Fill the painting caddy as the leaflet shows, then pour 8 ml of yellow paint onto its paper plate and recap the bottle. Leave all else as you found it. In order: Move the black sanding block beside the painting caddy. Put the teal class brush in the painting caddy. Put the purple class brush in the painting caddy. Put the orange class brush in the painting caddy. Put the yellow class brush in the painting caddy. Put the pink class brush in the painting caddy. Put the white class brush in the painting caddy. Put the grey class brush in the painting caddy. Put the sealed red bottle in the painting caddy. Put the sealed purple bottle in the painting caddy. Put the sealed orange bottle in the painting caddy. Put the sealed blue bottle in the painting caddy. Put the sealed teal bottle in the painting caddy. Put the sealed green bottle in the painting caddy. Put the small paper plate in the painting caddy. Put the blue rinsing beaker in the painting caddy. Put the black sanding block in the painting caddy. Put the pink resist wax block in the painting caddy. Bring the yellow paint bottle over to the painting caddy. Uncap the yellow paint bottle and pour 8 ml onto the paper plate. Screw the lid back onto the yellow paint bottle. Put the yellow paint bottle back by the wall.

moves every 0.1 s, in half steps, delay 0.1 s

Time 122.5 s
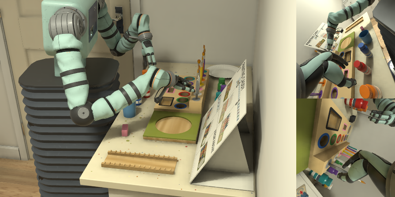C526 R535664605588547502497500600010t513523605i513554606m505537558e434661553 L493662659500600501463500593042t513489605i517434606m503434606e456662730

R485492453510518528500m500500502 L489512479t500497500i500503500m500502500
R489494453510518528500m500500502 Lt500500501i500499500m501500500
R489494453510520528500 Lt500499500m501500500
R491496450510520530500 Lt500501500m500499500
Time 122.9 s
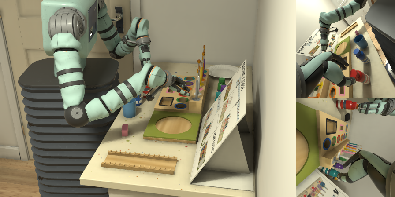C526 R531664594578563496511493599012t513522604i513556606m505536562e432658548 L490665653500600500471500596037t513485605i517437606m503436605e456664726

R491496450510520530500e507482476
R491496450510520528500 L498498500
R493498450510518528500
R493498450512518529500
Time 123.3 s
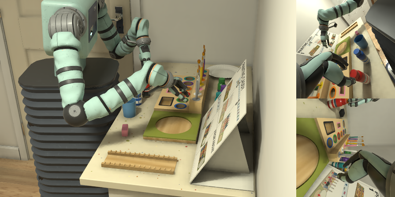C526 R528664583561579491528490596012t513522604i513556606m505536562e433654542 L491665653500600500471500596038t513486605i517435605m503435605e455664726

R493496450512520529500
R493496448510520530500
R493498450510520528500e509472475
R493498450510520528500e509474477
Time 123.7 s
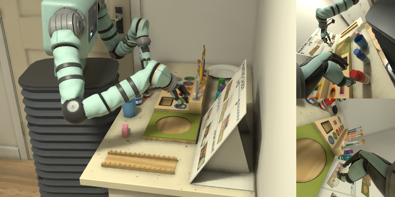C526 R526664571540591491544489589012t513522604i513556606m505536562e434647534 L491665653500600500470500596039t513486605i517435605m503435605e455664726

R493498450510518530500e511468475
R493498450510518530500e511466475
R493498448510520528500
R493498452510518528500
